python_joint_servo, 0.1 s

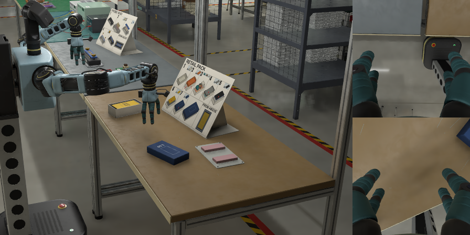R joints 113 60 -113 96 99 -83 159, 507 -316 98, 6 -1 -100, -58 -81 -3, 97, tips 19 -57 131, 19 56 131, -19 56 132, -19 -56 131. L joints -37 87 66 123 104 -115 123, 330 386 198, 0 0 -100, 0 -100 0, 112, tips 19 66 131, 19 -66 131, -19 -66 131, -19 66 131. Torso joints 593. Base. Camera -232 -2322 962, 37 85 -38, 92 -39 1
right.servo_j([1.975, 1.040, -1.976, 1.672, 1.726, -1.450, 2.778])
right.gripper.move(0.097)
right.move_thumb(0.019, -0.057, 0.131)
right.move_index(0.019, 0.056, 0.131)
right.move_middle(-0.019, 0.056, 0.132)
right.move_ring(-0.019, -0.056, 0.131)
left.servo_j([-0.654, 1.513, 1.154, 2.138, 1.817, -2.013, 2.147])
left.gripper.move(0.112)
left.move_thumb(0.019, 0.066, 0.131)
left.move_index(0.019, -0.066, 0.131)
left.move_middle(-0.019, -0.066, 0.131)
left.move_ring(-0.019, 0.066, 0.131)
torso.move(0.593)
base.move(0.000, 0.000, 0.000)

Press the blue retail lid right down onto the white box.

right.servo_j([1.979, 1.158, -1.996, 1.548, 1.701, -1.495, 2.762])
right.gripper.move(0.102)
right.move_thumb(0.019, -0.060, 0.131)
right.move_index(0.019, 0.059, 0.131)
right.move_middle(-0.019, 0.059, 0.132)
right.move_ring(-0.019, -0.058, 0.131)
left.servo_j([-0.655, 1.513, 1.153, 2.139, 1.815, -2.012, 2.148])
